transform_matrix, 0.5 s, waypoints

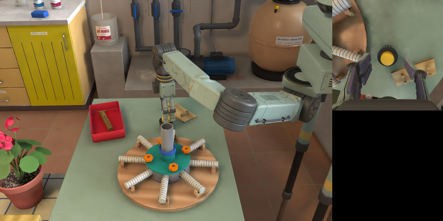R 687 -78 82, 0 0 -100, 30 -95 0, 75. Base. Camera 626 929 775, 5 -83 -56, -100 -4 -2
matrix: 0.954 0.300 0.000 0.687 0.300 -0.954 -0.002 -0.078 0.000 0.001 -1.000 0.082; gripper: 0.075
base: 0.000 0.000 0.000

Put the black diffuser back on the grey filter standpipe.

matrix: 0.954 0.300 0.000 0.687 0.300 -0.954 -0.002 -0.078 -0.001 0.002 -1.000 0.026
